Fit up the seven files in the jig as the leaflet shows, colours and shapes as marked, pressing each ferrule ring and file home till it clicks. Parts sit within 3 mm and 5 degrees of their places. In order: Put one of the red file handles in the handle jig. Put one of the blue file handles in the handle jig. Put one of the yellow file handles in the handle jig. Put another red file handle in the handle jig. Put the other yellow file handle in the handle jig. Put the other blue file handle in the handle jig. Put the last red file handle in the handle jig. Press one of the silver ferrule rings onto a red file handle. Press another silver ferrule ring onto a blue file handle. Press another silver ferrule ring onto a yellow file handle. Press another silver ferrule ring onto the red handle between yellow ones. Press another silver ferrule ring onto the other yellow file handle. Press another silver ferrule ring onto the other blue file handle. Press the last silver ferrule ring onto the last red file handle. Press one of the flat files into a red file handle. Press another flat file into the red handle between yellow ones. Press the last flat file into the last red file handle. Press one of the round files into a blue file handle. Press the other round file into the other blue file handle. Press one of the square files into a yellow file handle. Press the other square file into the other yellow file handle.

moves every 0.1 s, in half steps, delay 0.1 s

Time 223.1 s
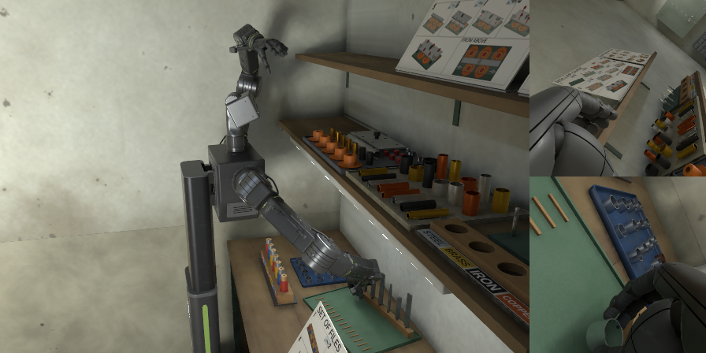C519 R582744614522596518453494588021t513520604i520554605m506555605r492533552l482533547e539664545 L508532631542580457462559571080t513510603i518411604m503410605r489410602l476412586e482561723

R366456498500454496500t501510498i499496499m500495498r500500498e472462454
R366458502500452498500r500500498l500501498e476464462
R364456504500452498500r500501498e480466468
R366454508498452500500l500500498
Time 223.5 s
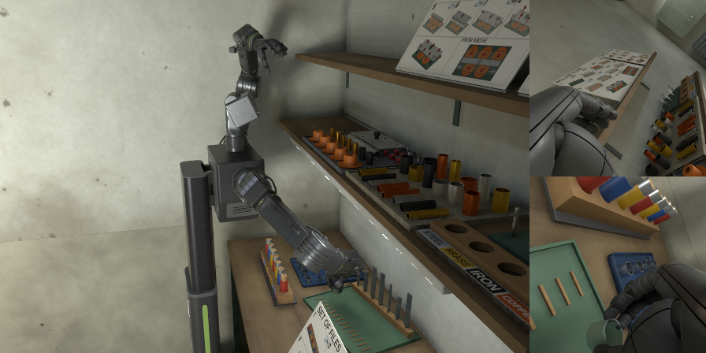C519 R561737614520595524433496574021t513520605i520554605m505554605r492534550l482534545e534657537 L508532631542580457462559571080t513510603i518411604m503410605r489410602l476412586e482561723

R368450512498452502500
R370448518498452504500
R372446524498452506500r500501499l500501500
R374446528498452506500
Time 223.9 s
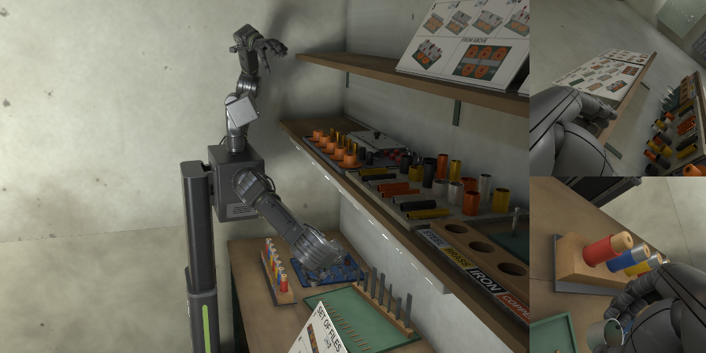C519 R539729615513595527415497553021t513520605i520554605m506554605r492535548l482534543e531653533 L508532631542580457462559571080t513510603i518411604m503410605r489410602l476412586e482561723

R384454528498456506500
R398470526498460506500
R424484520498470506500
R454494512498482504500
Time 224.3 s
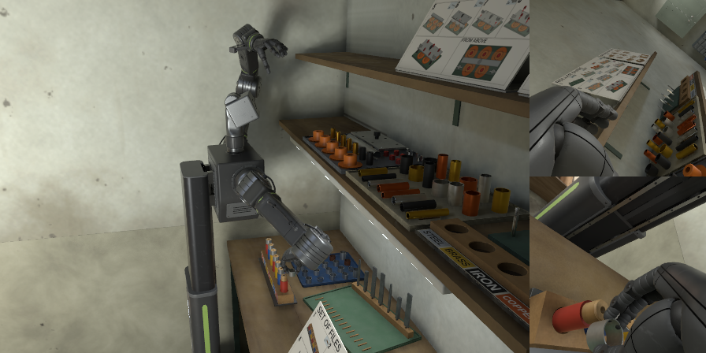C519 R520722620504596528405495530021t513520605i520554605m506554605r492536547l482535543e532655535 L508532631542580457462559571080t513510603i518411604m503410605r489410602l476412586e482561723

hold
hold
hold
hold
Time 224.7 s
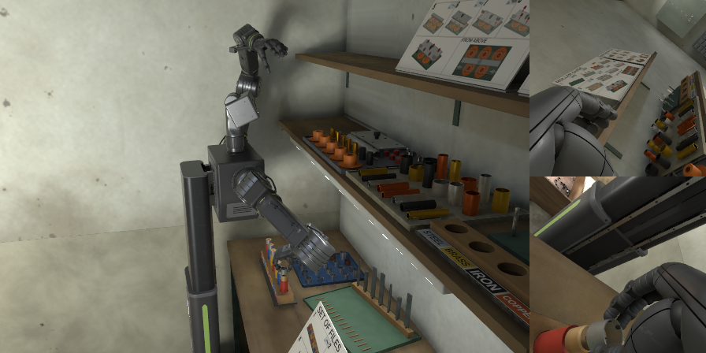C519 R514721621500596528403493522021t513520605i520554605m506554605r492536547l482535543e534657537 L508532631542580457462559571080t513510603i518411604m503410605r489410602l476412586e482561723

R498508500498500498500
R496516500496500494500
R496526500
R496530500
R498532500
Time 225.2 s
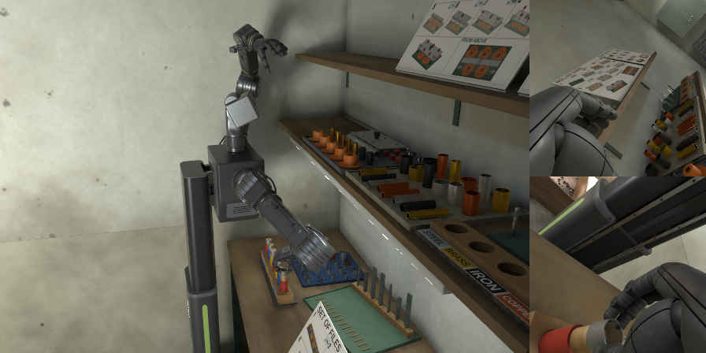C519 R514723621502596526403496522021t513520605i520554605m506554605r492536547l482535543e534658538 L508532631542580457462559571080t513510603i518411604m503410605r489410602l476412586e482561723

R498530500
R498520502
Rt499510498
hold
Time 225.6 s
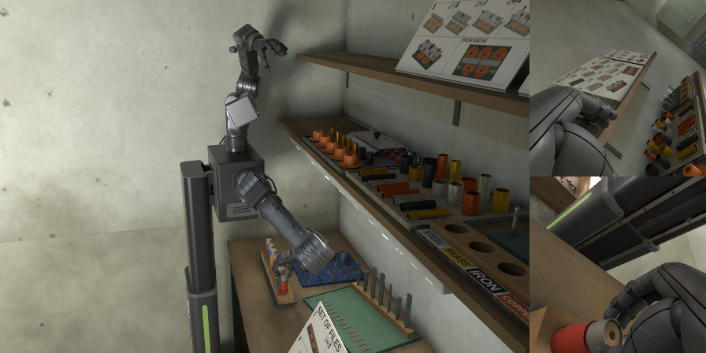C519 R514728621502597526403496523021t513520605i520553605m506554605r492536547l482535543e534661539 L508532631542580457462559571080t513510603i518411604m503410605r489410602l476412586e482561723

R498502500
hold
hold
R498504500t503521493i499491497m499490496r500500501l500499501
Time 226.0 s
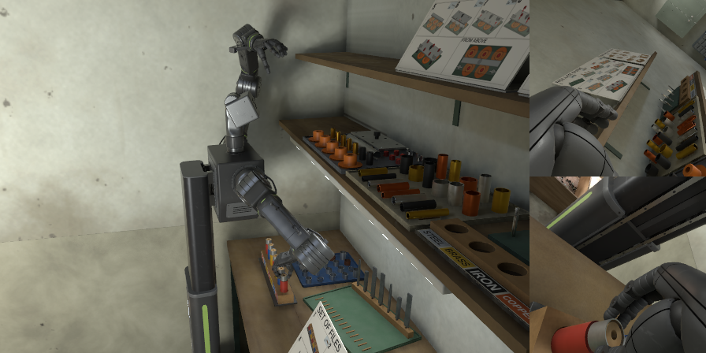C519 R514728621502597526403496523020t512521604i520553605m506555605r492536547l482535543e534661539 L508532631542580457462559571080t513510603i518411604m503410605r489410602l476412586e482561723

R498506502t505535484i498483493m499483492
R498506502t507543475i497478490m499478488
R498508502r500500499l501500500e506500506
R498514502i496478490m499477488l501501499
R498518502t508541476i497477490l500501499
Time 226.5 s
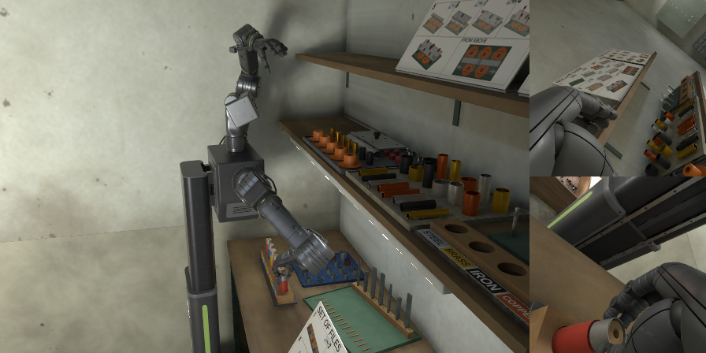C519 R514729621502596526403496522017t511523604i519553605m504554605r492536548l482534544e534661539 L508532631542580457462559571080t513510603i518411604m503410605r489410602l476412586e482561723

R498522502
R498526502
R498528502
R500528502
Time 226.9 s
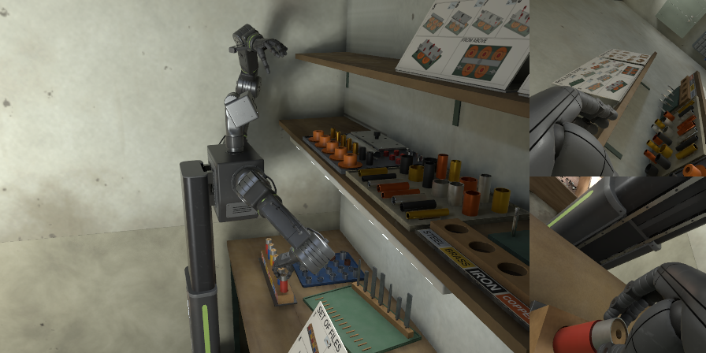C519 R514730621502596526403496523017t510523604i519552605m504554605r492536547l481535543e534661539 L508532631542580457462559571080t513510603i518411604m503410605r489410602l476412586e482561723

hold
hold
hold
R498510502t504524491i499488496m500488495
R498500502t500501500i500500501m500499500
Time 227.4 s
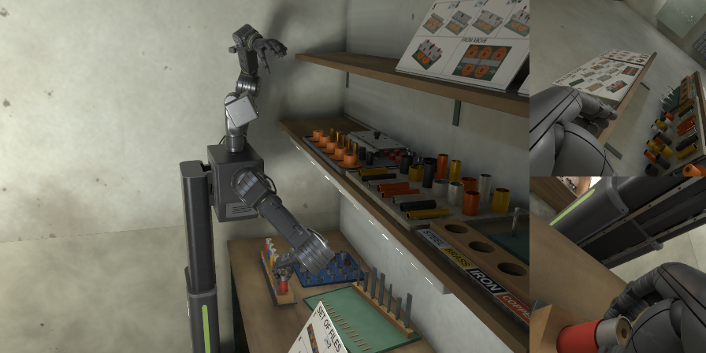C519 R514731621502596526403496523017t510523603i519552604m504553604r492536547l481535543e534661539 L508532631542580457462559571080t513510603i518411604m503410605r489410602l476412586e482561723

R498498502t500499500i500501500m500501500
Ri499502500m500502500
R498498502t501500500i499502500m500502500
R498494500t501499500i500503500m500502500
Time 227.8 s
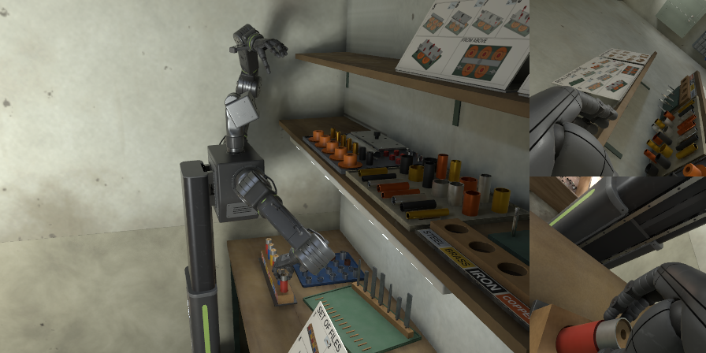C519 R514731621502597526403496523022t509519604i519553605m504555605r492536547l481535543e534661539 L508532631542580457462559571080t513510603i518411604m503410605r489410602l476412586e482561723

R498486500t502495500i500508500m500507500r500500501l501498502
R498478500498500500500t503495500i501508500m501506500r500498505l500499502
R500474502490500500500t502498500i501504500m501504500l500499505
R502476504480500500500r500499502l500499504
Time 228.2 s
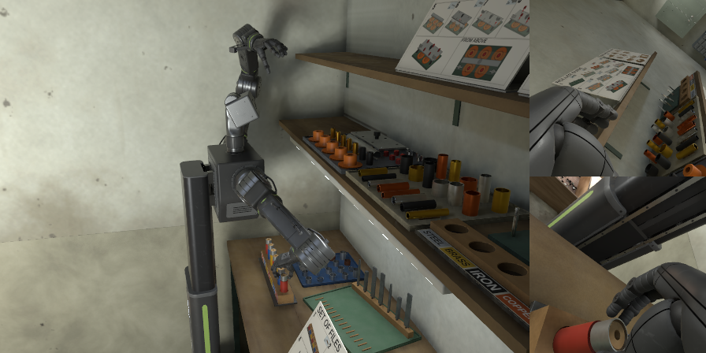C519 R514729621502597526403496523032t511516604i519561605m504561605r492535549l482534544e534660539 L508532631542580457462559571080t513510603i518411604m503410605r489410602l476412586e482561723

R502480506474500502500r500500502l500500502
R504482506470500502500l500500501
R502484504470500502500r500499502l500500501
R502484504470500502500r500500502
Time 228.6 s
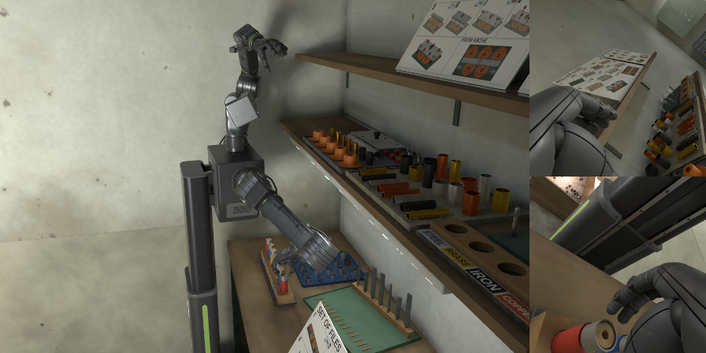C519 R514725621501599514403498523033t512516604i520562605m505562605r492534553l481534548e538661543 L508532631542580457462559571080t513510603i518411604m503410605r489410602l476412586e482561723

R500488504478500502500r500500502l501499502
hold
hold
R498500500
